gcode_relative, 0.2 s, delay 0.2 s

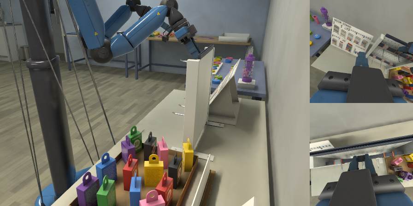R 552 -202 1120, 50 -28 -82, -49 -87 0, 23. L 490 88 1198, 80 -25 -54, -25 -97 7, 0. Base. Camera 258 -1136 1301, 12 92 -38, 99 -13 0

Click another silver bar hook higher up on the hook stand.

T1 G91 G1 X0.6 Y-0.3 Z-3.6 A0.0 B0.0 C0.0 S9.8
T2 G91 G1 X0.0 Y0.0 Z0.0 A0.0 B0.0 C0.0 S0.3
